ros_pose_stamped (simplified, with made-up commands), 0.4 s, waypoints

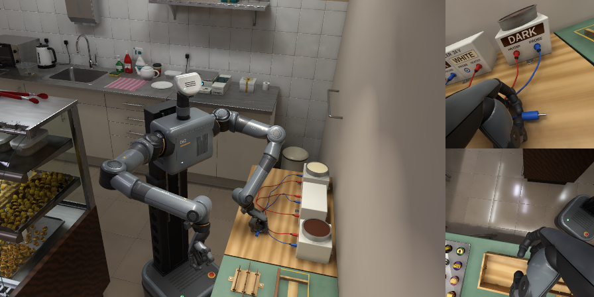R 605 -344 250, 81 -10 -58, -59 -20 -78, 13, tips 17 26 108, 26 67 109, 6 44 75, -13 40 67. L 452 149 3, 16 -20 -97, -63 -77 5, 0, tips 17 -36 106, 25 -53 108, 6 -44 63, -13 -42 57. Base. Camera 1265 -940 1254, -62 61 -49, 69 72 3
right_pose: {position: {x: 0.6049, y: -0.3438, z: 0.2503}, orientation: {x: -0.675, y: 0.578, z: -0.381, w: 0.254}}
right_gripper: {position: 0.0127}
right_thumb: {thumb_x: 0.0170, thumb_y: 0.0262, thumb_z: 0.1077}
right_index: {index_x: 0.0258, index_y: 0.0668, index_z: 0.1092}
right_middle: {middle_x: 0.0056, middle_y: 0.0440, middle_z: 0.0750}
right_ring: {ring_x: -0.0131, ring_y: 0.0402, ring_z: 0.0667}
left_pose: {position: {x: 0.4523, y: 0.1494, z: 0.0030}, orientation: {x: 0.935, y: -0.332, z: 0.109, w: 0.066}}
left_gripper: {position: 0.0000}
left_thumb: {thumb_x: 0.0175, thumb_y: -0.0358, thumb_z: 0.1062}
left_index: {index_x: 0.0245, index_y: -0.0533, index_z: 0.1077}
left_middle: {middle_x: 0.0056, middle_y: -0.0444, middle_z: 0.0633}
left_ring: {ring_x: -0.0135, ring_y: -0.0422, ring_z: 0.0569}
base: {forward: 0.0000, left: 0.0000, turn_left: 0.000}

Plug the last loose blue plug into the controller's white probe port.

right_pose: {position: {x: 0.6043, y: -0.3436, z: 0.2509}, orientation: {x: -0.676, y: 0.578, z: -0.381, w: 0.252}}
right_gripper: {position: 0.0134}
right_thumb: {thumb_x: 0.0170, thumb_y: 0.0261, thumb_z: 0.1076}
right_index: {index_x: 0.0256, index_y: 0.0662, index_z: 0.1091}
right_middle: {middle_x: 0.0056, middle_y: 0.0437, middle_z: 0.0750}
right_ring: {ring_x: -0.0133, ring_y: 0.0403, ring_z: 0.0664}
left_pose: {position: {x: 0.4448, y: 0.1704, z: 0.0330}, orientation: {x: 0.967, y: -0.209, z: 0.117, w: 0.086}}
left_thumb: {thumb_x: 0.0175, thumb_y: -0.0368, thumb_z: 0.1062}
left_index: {index_x: 0.0245, index_y: -0.0513, index_z: 0.1077}
left_middle: {middle_x: 0.0056, middle_y: -0.0439, middle_z: 0.0664}
left_ring: {ring_x: -0.0135, ring_y: -0.0417, ring_z: 0.0596}
base: {forward: -0.0001, left: 0.0000, turn_left: 0.000}
